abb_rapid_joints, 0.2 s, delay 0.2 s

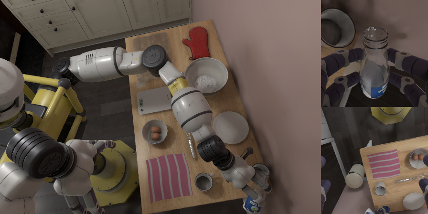R joints 145 28 -99 99 -40 99 149, 468 -130 1255, 0 0 -100, -21 98 0, 202, tips 29 -117 235, 29 116 235, -29 116 235, -29 -116 235. L joints 100 13 -102 68 -110 49 30, 1061 3 915, 68 -23 -70, 53 -50 68, 41, tips 30 34 233, 29 -33 233, -29 -43 234, -29 43 234. Torso joints 491. Camera 814 -168 2014, -23 40 -89, 96 25 -14
T_ROB_R: MoveAbsJ [145.0,27.6,-99.3,98.9,-40.1,99.2,149.2], vmax, fine, tool0;
T_ROB_R: g_MoveTo 201.7;
T_ROB_R: Set_thumb [29.5,-116.6,234.6];
T_ROB_R: Set_index [29.5,116.4,234.7];
T_ROB_R: Set_middle [-29.5,116.4,234.7];
T_ROB_R: Set_ring [-29.5,-116.4,234.7];
T_ROB_L: MoveAbsJ [100.1,12.9,-102.1,67.6,-109.9,49.0,30.5], vmax, fine, tool0;
T_ROB_L: g_MoveTo 41.4;
T_ROB_L: Set_thumb [29.6,33.6,233.1];
T_ROB_L: Set_index [29.5,-33.4,232.8];
T_ROB_L: Set_middle [-29.5,-42.9,234.3];
T_ROB_L: Set_ring [-29.5,42.7,234.2];
Set_torso [491.2];

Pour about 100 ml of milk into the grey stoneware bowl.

T_ROB_R: MoveAbsJ [145.0,27.6,-99.3,98.9,-40.0,99.2,149.3], vmax, fine, tool0;
T_ROB_R: Set_index [29.5,116.3,234.7];
T_ROB_R: Set_middle [-29.5,116.3,234.7];
T_ROB_R: Set_ring [-29.5,-116.3,234.7];
T_ROB_L: MoveAbsJ [98.2,16.2,-100.3,69.5,-109.1,42.6,32.7], vmax, fine, tool0;
T_ROB_L: g_MoveTo 26.4;
T_ROB_L: Set_thumb [29.6,19.5,228.6];
T_ROB_L: Set_index [30.5,-9.2,224.7];
T_ROB_L: Set_middle [-29.5,-5.8,221.4];
T_ROB_L: Set_ring [-29.5,5.8,221.2];
